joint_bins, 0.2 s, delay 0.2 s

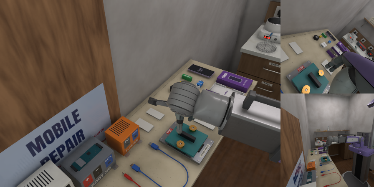R joints -1 97 95 -37 -96 86, 635 -105 1068, 0 0 -100, -1 -100 0, 70, tips 15 5 122, 23 90 122, 6 90 123, -9 31 78, -18 33 70. Torso joints 695. Base. Camera 539 393 1618, 35 -68 -65, -91 -42 -5

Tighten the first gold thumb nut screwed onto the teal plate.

done
